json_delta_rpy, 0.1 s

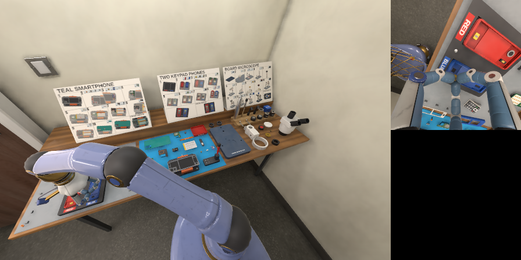R 385 500 39, 0 -1 -100, 100 1 0, 6, tips 0 -11 132, 9 6 132, -10 5 131. Base. Camera 18 125 648, 69 -23 -69, -32 -95 0

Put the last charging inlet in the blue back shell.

{"arm": {"position": {"x": -0.3, "y": -0.2, "z": -3.2}, "grip": 0.00}}
